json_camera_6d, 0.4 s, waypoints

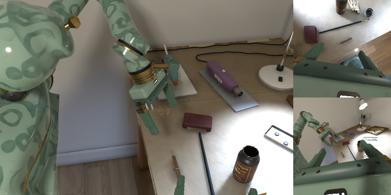R 117 157 517, 14 -53 84, 98 16 -7, 110. L 47 50 827, 41 82 40, -46 57 -68, 110. Camera 734, 1 -76 -65
{"right": {"position": [0.117, 0.157, 0.517], "rotation": [0.102, -0.835, -0.541, 0.984, 0.163, -0.068], "gripper": 0.110}, "left": {"position": [0.047, 0.050, 0.827], "rotation": [0.785, -0.089, -0.613, -0.465, 0.569, -0.678], "gripper": 0.110}}

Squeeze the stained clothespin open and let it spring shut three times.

{"done": true}
